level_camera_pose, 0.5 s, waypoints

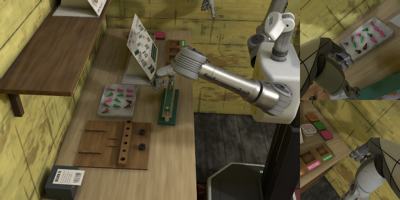R 343 857 1953, 0 100 0, -31 0 95, 104, tips 9 -10 133, 25 112 135, 7 113 135, -11 113 131. L 62 1034 1436, -2 100 0, 100 2 -6, 52, tips 13 -17 134, 25 -86 136, 6 -85 136, -11 -43 71. Base. Camera 1189, 0 61 79, 100 0 0
R586714738500600500469500595104t500500500i500500500m500500500r500500500 L515758609498600500600502494052t500500500i500500500m500500500r500500500 B500500500

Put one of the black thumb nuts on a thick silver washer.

L500760565500600500600500508048t500498500i500503500m500502500r500500499
